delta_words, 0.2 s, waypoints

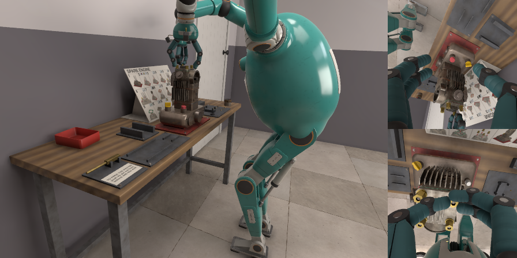R -62 87 1212, 0 100 0, 25 0 97, 2, tips 0 -11 130, 12 3 128, -12 13 132. L -32 61 930, 0 97 26, -100 0 0, 63, tips 0 41 145, 12 -39 147, -12 -39 147. Base. Camera 1063, 1 33 94, 100 -4 0

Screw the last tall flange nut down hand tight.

R down 1 near 2 ccw 28 open 4t500497500i500503500m500503500 L right 0 open 1t500500500i500499500m500500500 B500500500
